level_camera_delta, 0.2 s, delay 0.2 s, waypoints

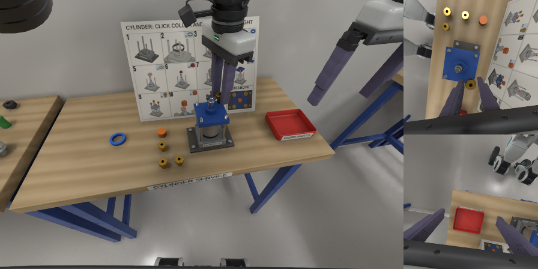R 316 228 306, 0 100 0, -98 0 -20, 128. L 52 284 377, 0 100 -1, -50 1 87, 33. Base. Head 0 50. Camera 424, 0 77 64, 100 0 0

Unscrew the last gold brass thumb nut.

R500500499 L500501500500537500500 B500500501 E497499
